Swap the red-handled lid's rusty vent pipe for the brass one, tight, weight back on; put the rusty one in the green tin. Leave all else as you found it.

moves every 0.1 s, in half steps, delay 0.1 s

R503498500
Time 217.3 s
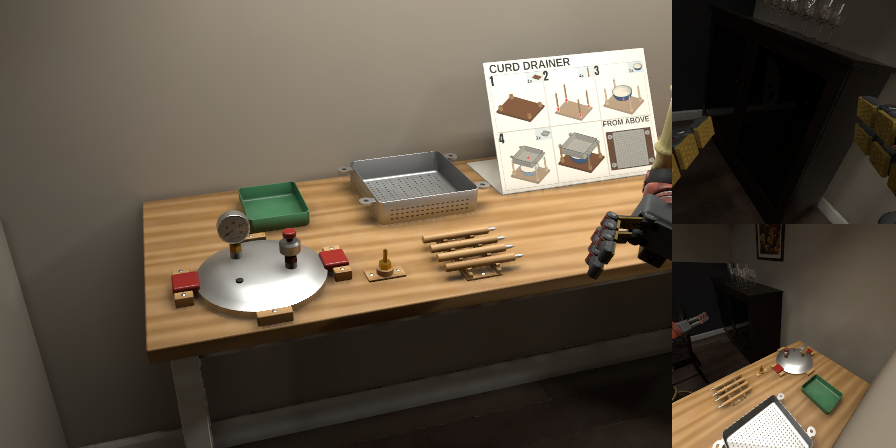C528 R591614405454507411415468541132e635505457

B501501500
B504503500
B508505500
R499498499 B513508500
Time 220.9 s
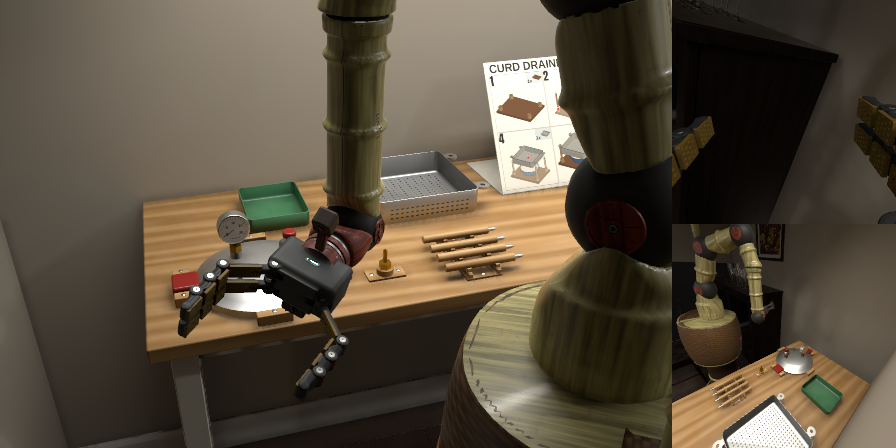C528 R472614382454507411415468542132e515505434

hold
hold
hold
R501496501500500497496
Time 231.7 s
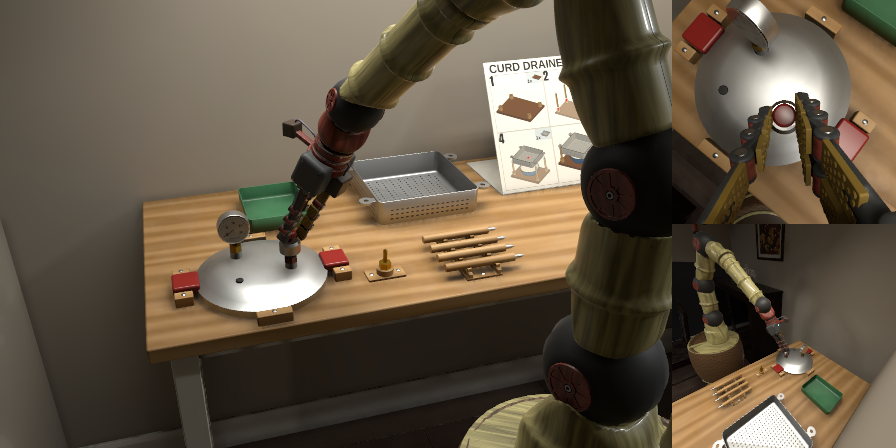C528 R479640498461588527558500581022e555518409

hold
hold
R501472499
R505450506500502500500
R523446535500508500500
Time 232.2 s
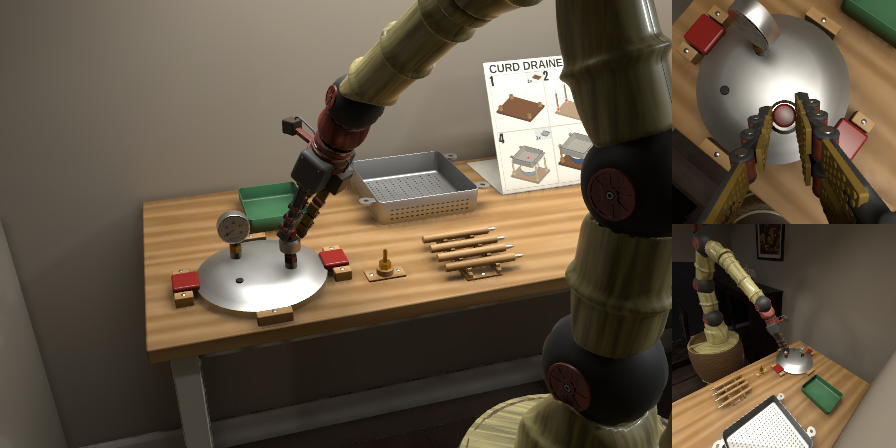C528 R479635498462588527559500581022e557517407

R543464566500514500500
R554482588500516500500
R558492596501518499500
R558498596501520499500
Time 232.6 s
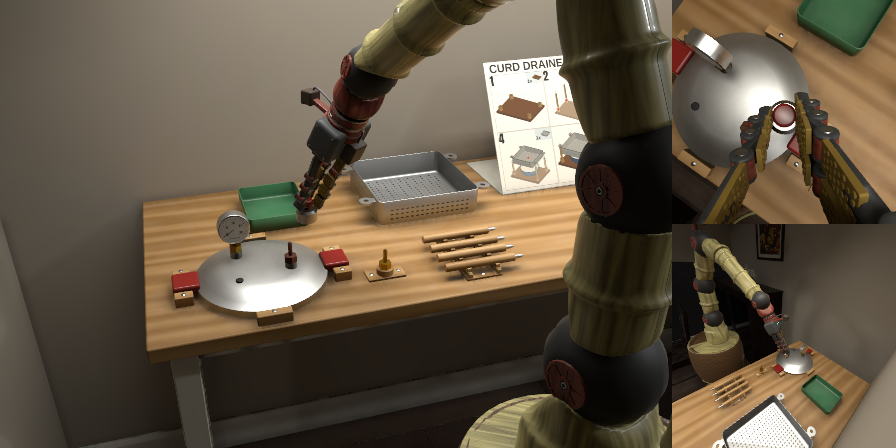C528 R489631515465589530567501574022e557517413

R557500591503520500500
R553520581503518500500
R545542569503514497500
R531566550503510497500
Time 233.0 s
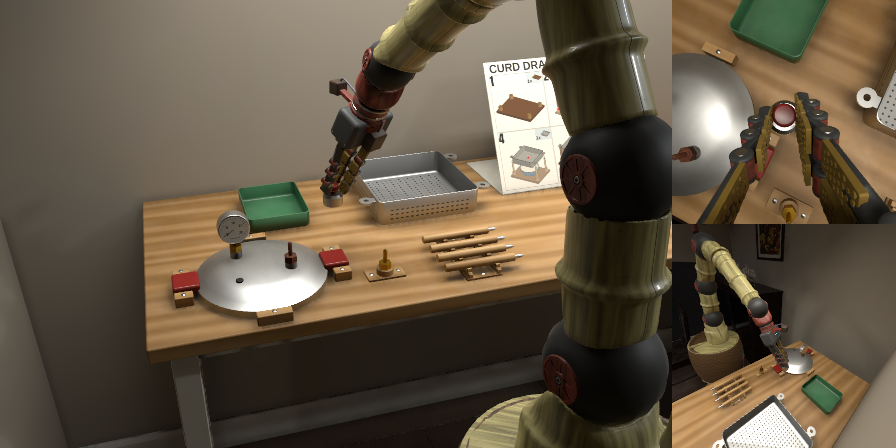C528 R500636533469589535576501566022e555521425

R518576529501506499500
R509566510503504500500
R504546502
R502524496
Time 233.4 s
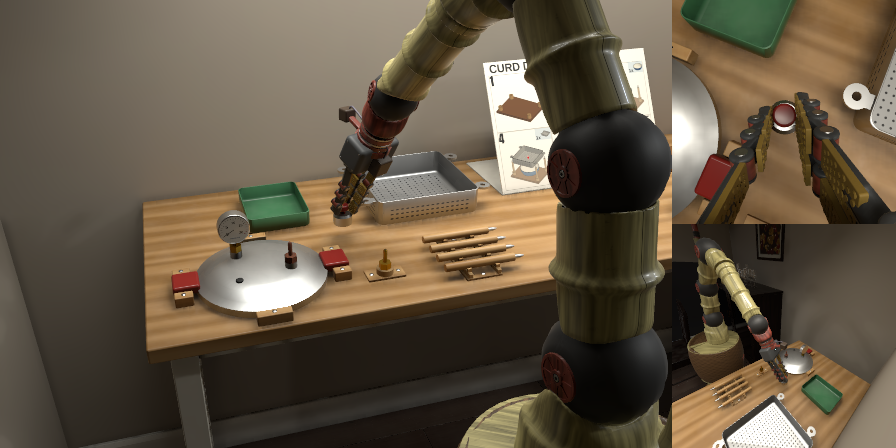C528 R502651538471588536578500563022e553526433

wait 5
R500496497
hold
R500494497
hold
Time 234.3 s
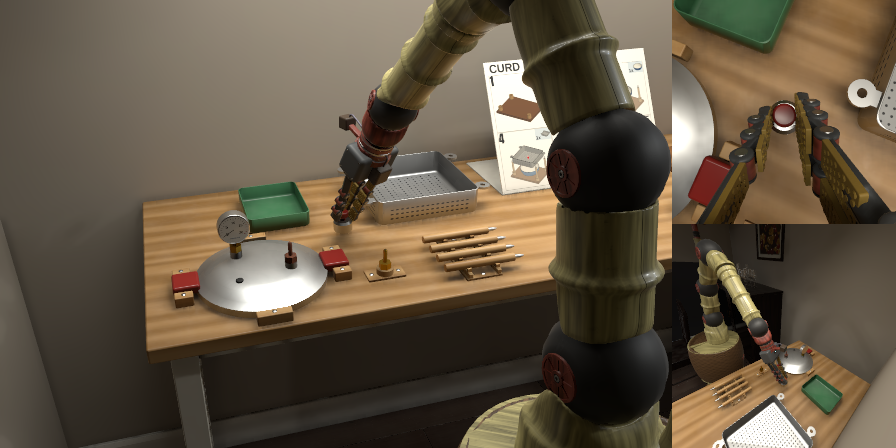C528 R502652537471588537578500563022e553526434

hold
R501510499
R501524499
R500528497
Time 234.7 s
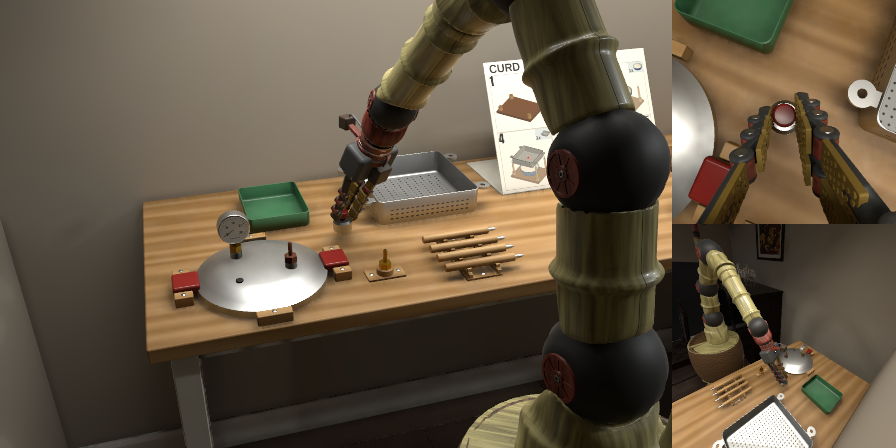C528 R502654537471588536578500563022e552527436

R501516499
R502504496
R502498496500500500513
hold
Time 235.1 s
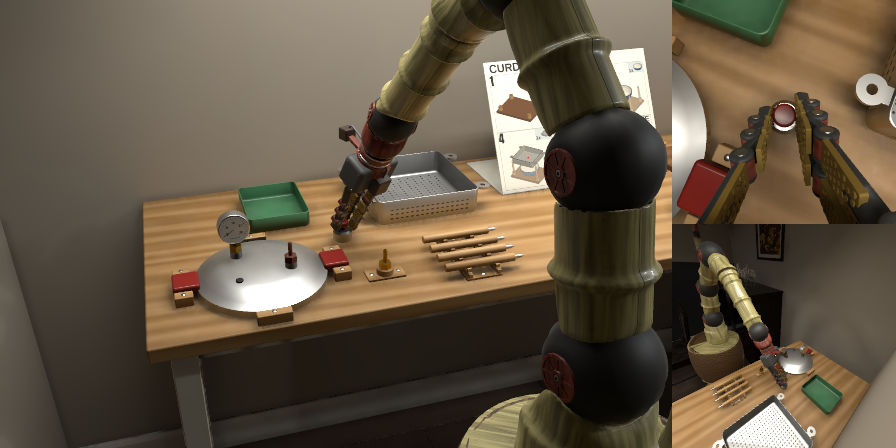C528 R502657537471588537578500563022e552528437

hold
hold
hold
hold
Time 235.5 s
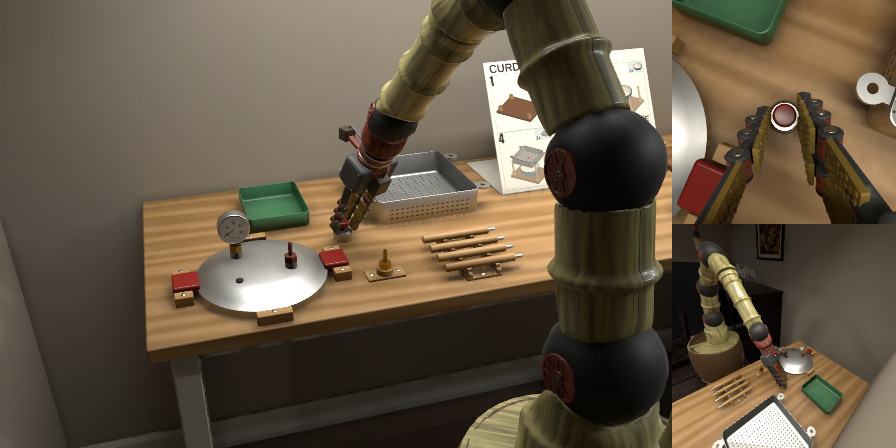C528 R502657537471588536578500563034e551528437

hold
hold
R501472499
R499446496
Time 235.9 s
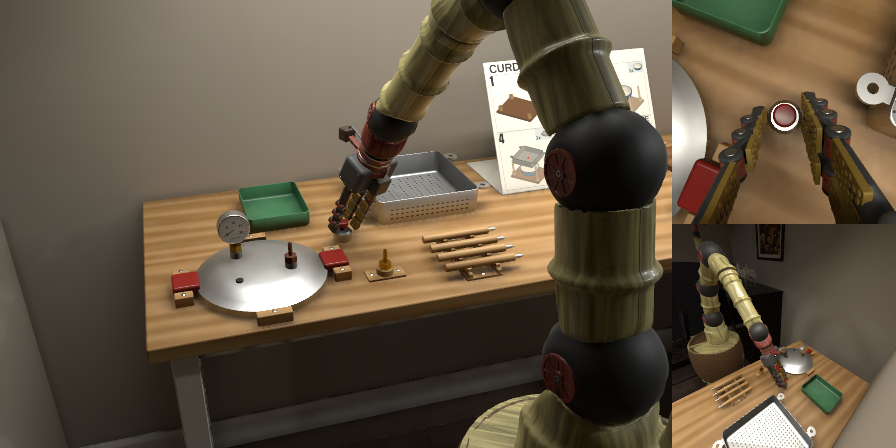C528 R502656537471588536578500563035e552528436

R494424487499494499500
R489420475496486493500
R479430465494480487500
R472450453492474485500
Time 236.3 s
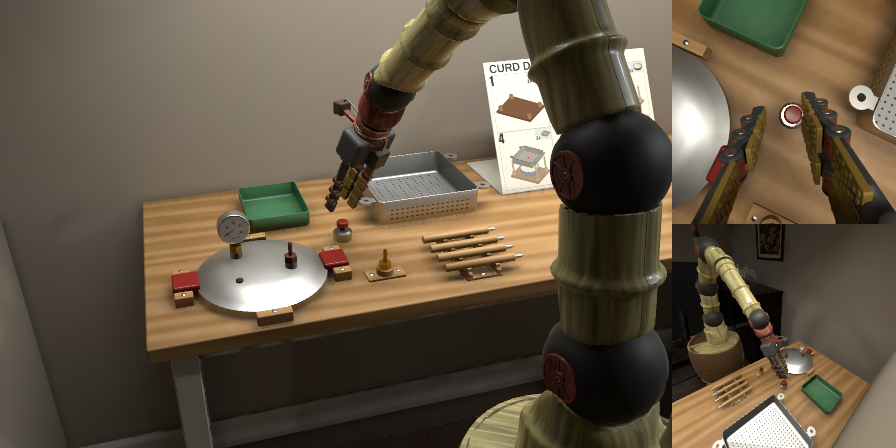C528 R499641533472591532572498569035e553523428

R466472447491470484500
R468486446490468482500
R466494447490468482500
R465496446490468482500
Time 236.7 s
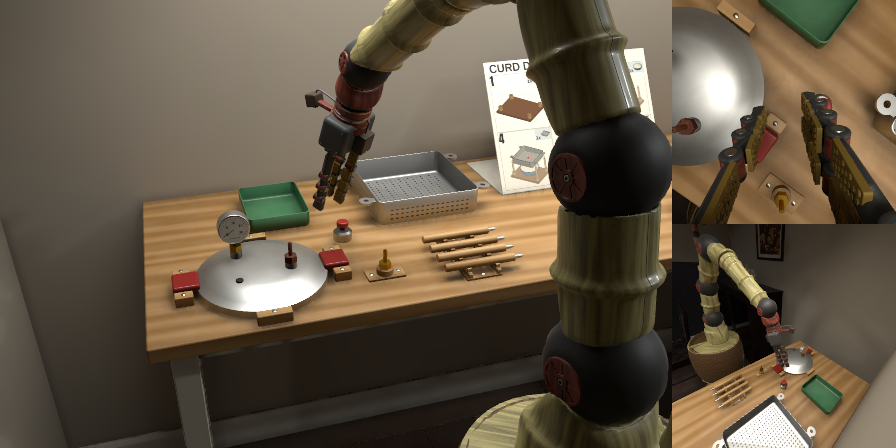C528 R492637522478595520554495584035e551522426

R466498444490468482500
R469496444491468484500
R468498446491468484500
R468498446488468484500
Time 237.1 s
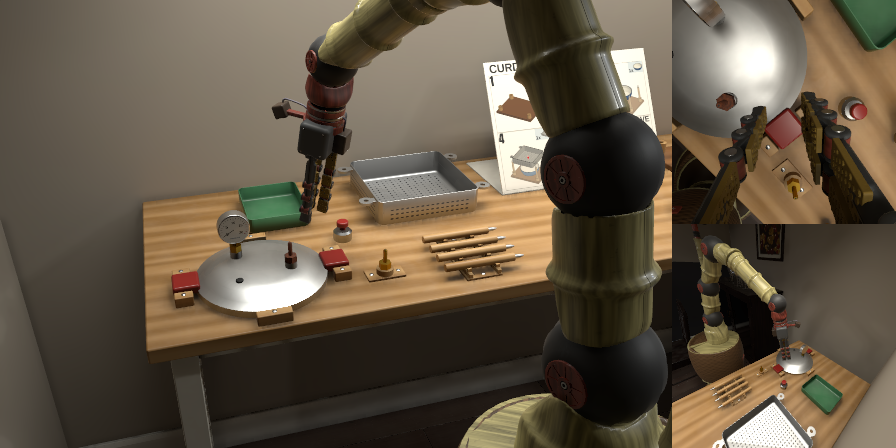C528 R485637511487599510532495594035e546522425

R468502446488470484500
R469502450491470484500
R476508455492474485500
R482512465494482490500
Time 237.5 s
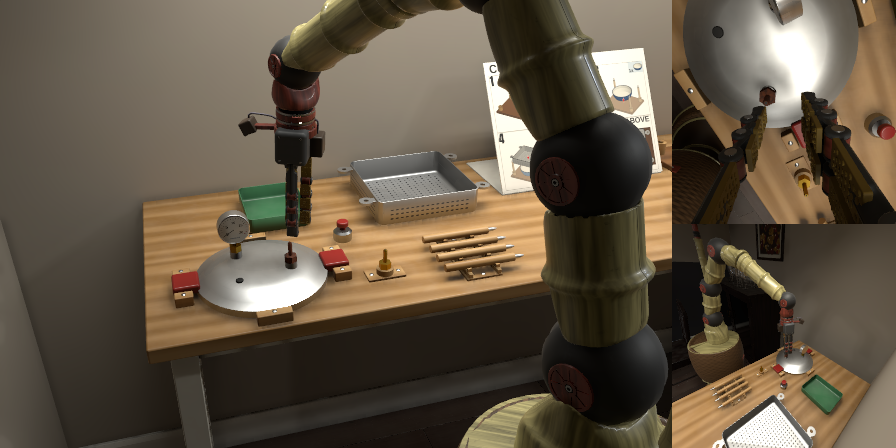C528 R479639501498600502511499599035e540524425

R491508481496490496500
hold
R500496497
hold
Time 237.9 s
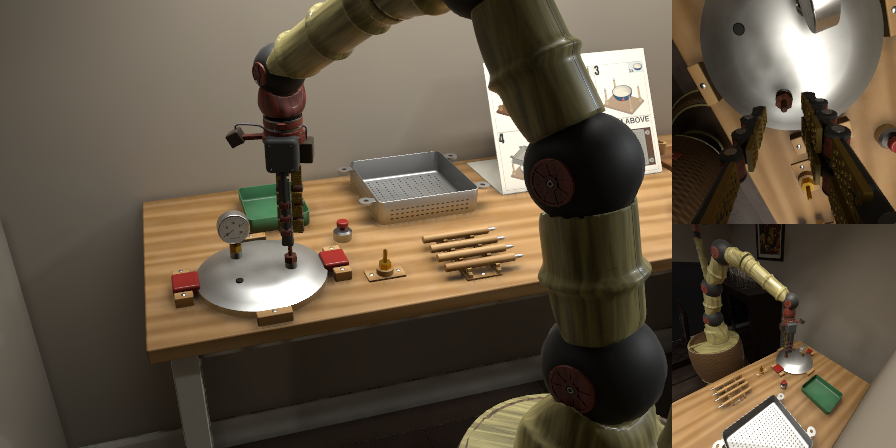C528 R477640499500600500507500600035e539525426

R500500497500502500500
R501514499500510500500
R501528499500520500500
R500538497500526500500
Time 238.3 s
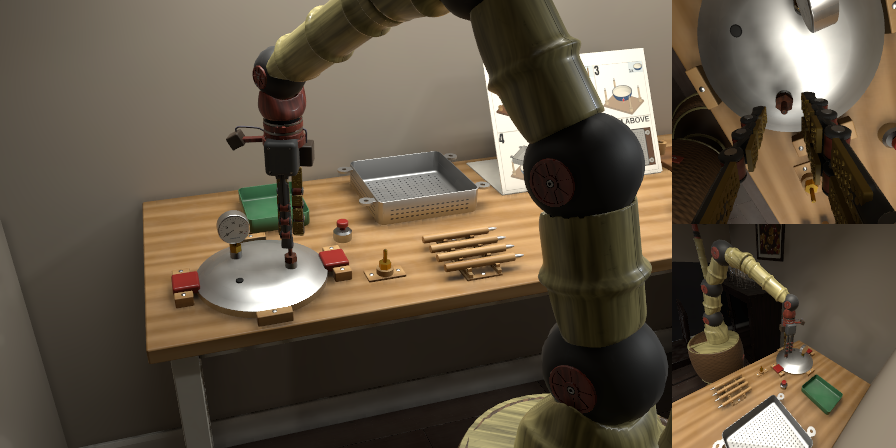C528 R477644499500600500514500599035e538526427

R500538497501526501494
R500530497501516501500
R501520499500506500500
R503510497
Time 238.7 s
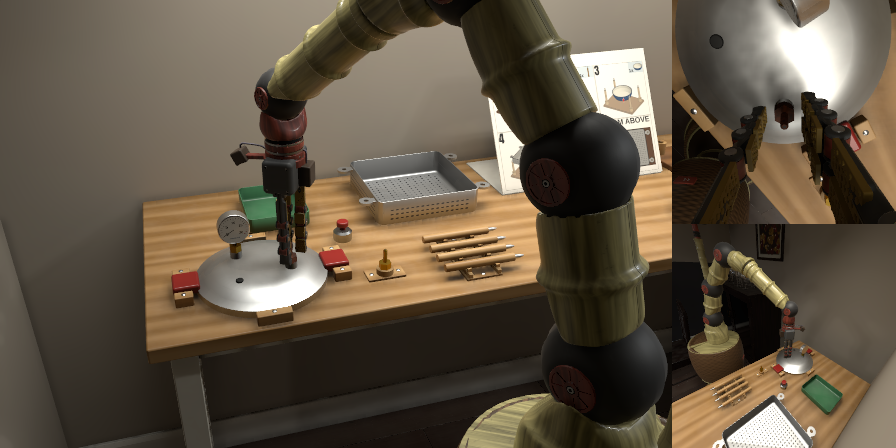C528 R477651499500600500526500596035e536527429

hold
hold
R500494497501500501481
hold
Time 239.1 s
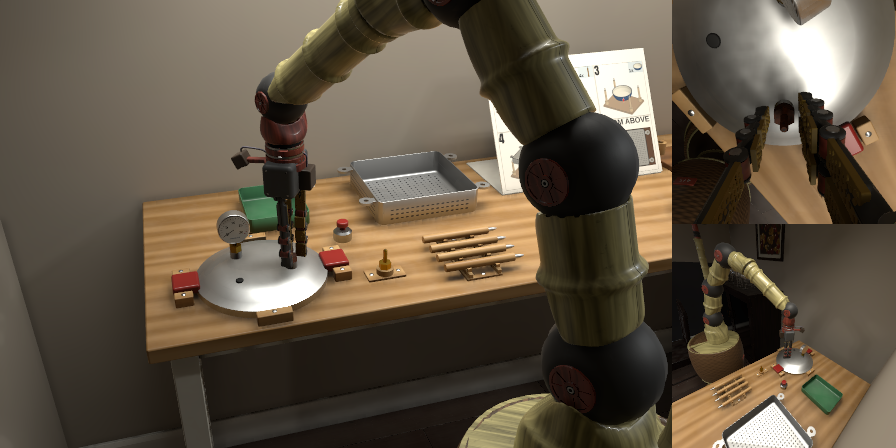C528 R477651499500600500526500596026e536527429

hold
hold
hold
hold
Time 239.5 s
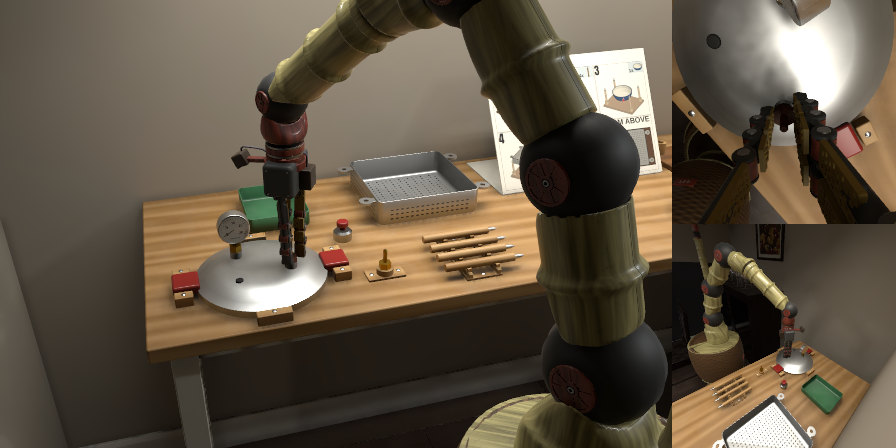C528 R477651499499600500526500596019e536527429

hold
hold
hold
hold
R500498497500490500500
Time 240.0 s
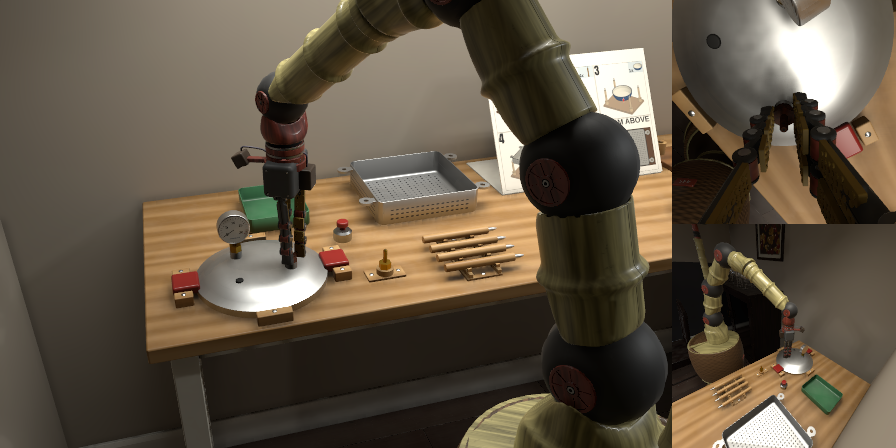C528 R477651499499600500526500596019e536527429

R500498497501476499500
R500498497501462499500
R501498499500448500500
R501498499500434500500
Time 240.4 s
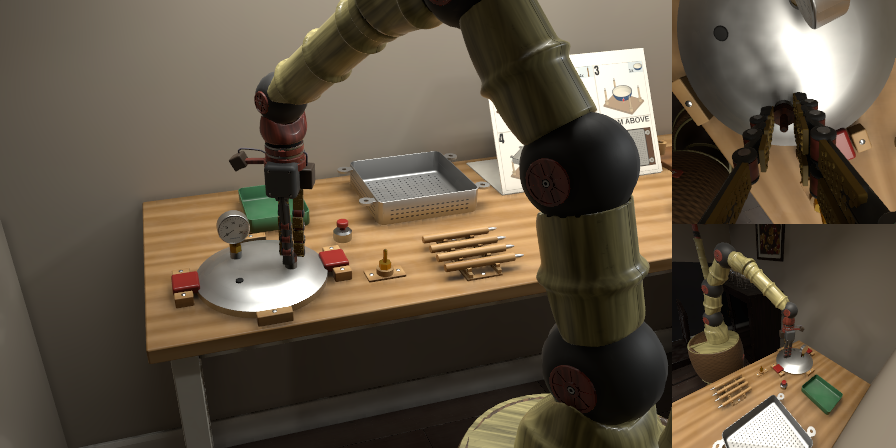C528 R477651499500600500501500600019e536528429

R501498499500422500500
R501498499500408500500
R501498499501398499500
R501498499501392499500
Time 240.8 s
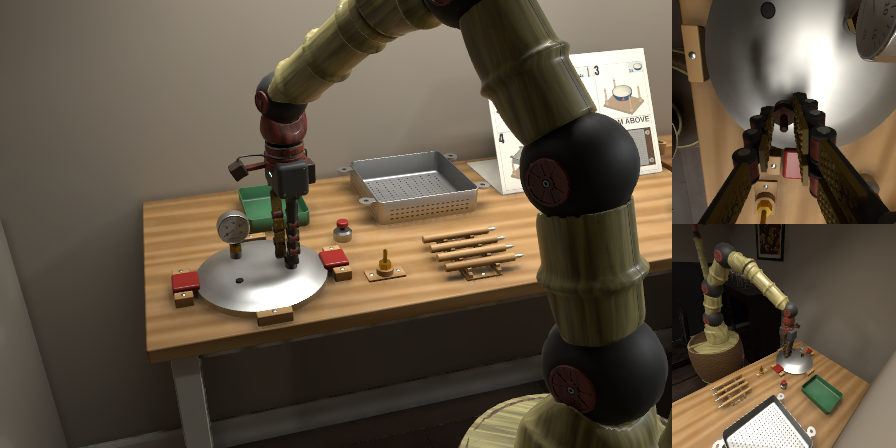C528 R477651499500600500448500586019e536528429

R501498499500392500500
R501498499500392500500
R501498499501392499500
R501498499501390499500
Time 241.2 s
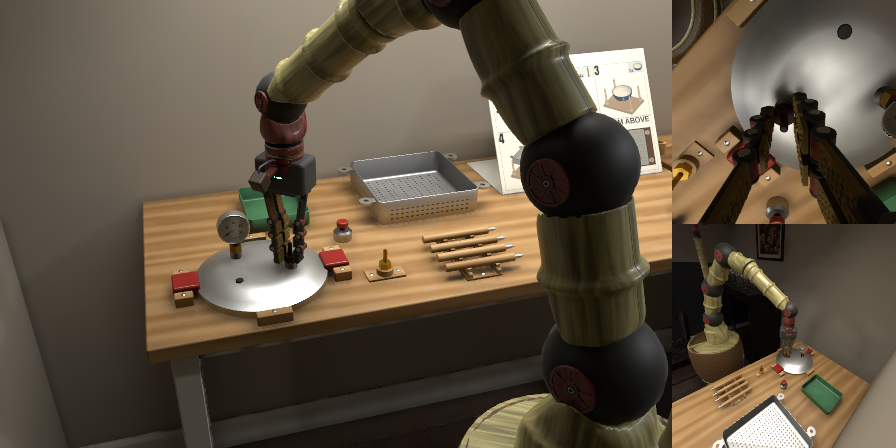C528 R477651499500600499403500523019e535528429

R501498499500390500500
R501498499500392500500
R501498499503392500500
R501498499503392500500
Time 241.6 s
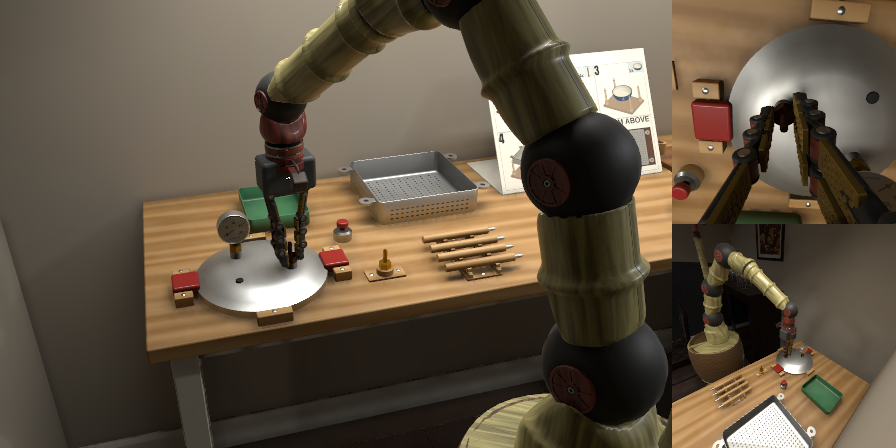C528 R477651499500600499416500446019e536528429

R501498499501392499500
R501498499501392499500
R501498499501392499500
R500498497501392499500
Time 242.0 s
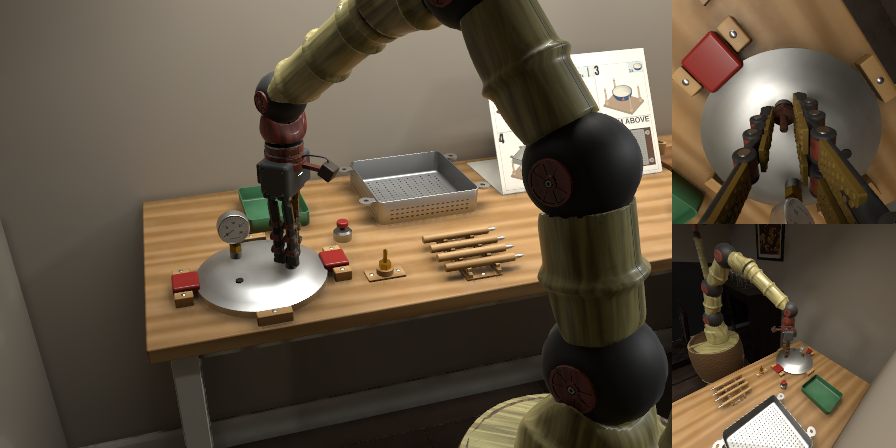C528 R477651499500600500479500402019e536528429

R500498497501390499500
R500498497500390500500
R500498497501392501500
R500498497503392500500
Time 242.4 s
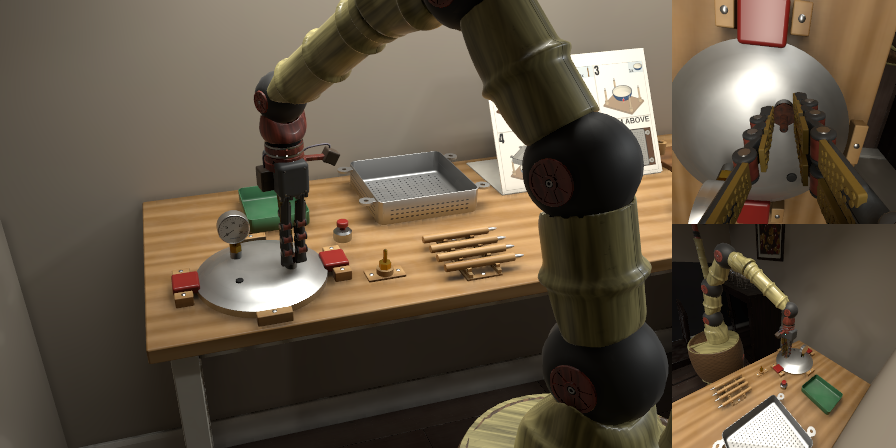C528 R477651499500600499556499417019e536528429

R500498497501392499500
R500498497500392500500
R500498497500392500500
R500498497501392501500
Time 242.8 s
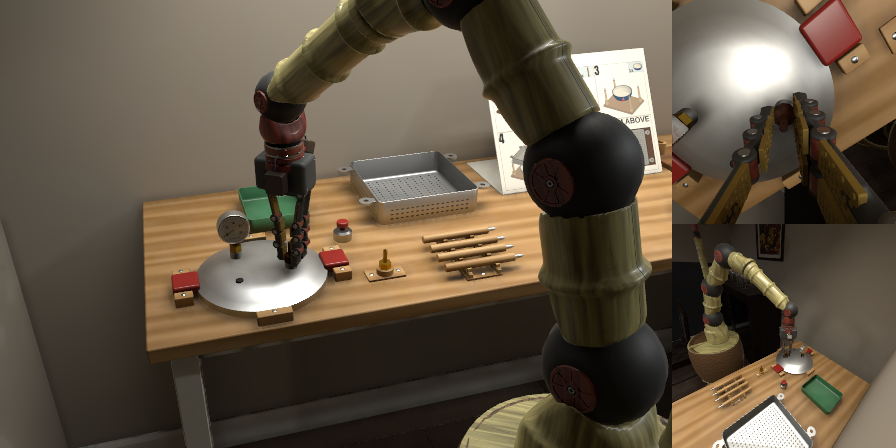C528 R477651499500600500598500482019e536528429

R500498497501398501500
R500498497500436500500
R500498497500476500500
hold
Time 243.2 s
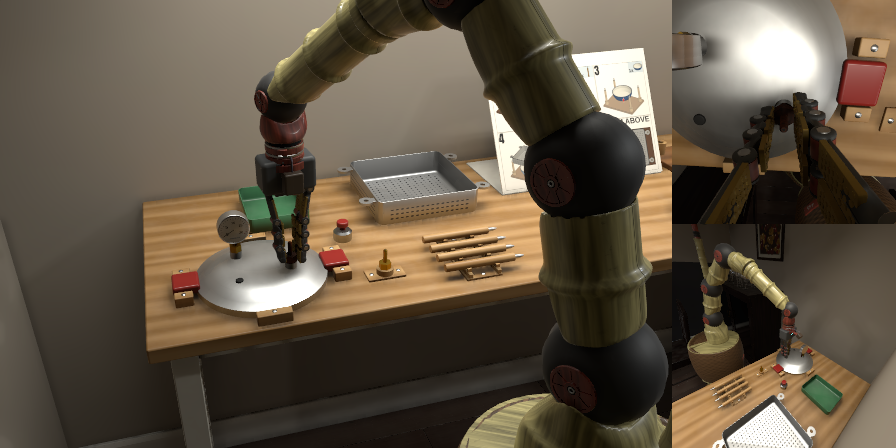C528 R477651499500600500592500539019e536528429

hold
R500498497501500501510
hold
hold
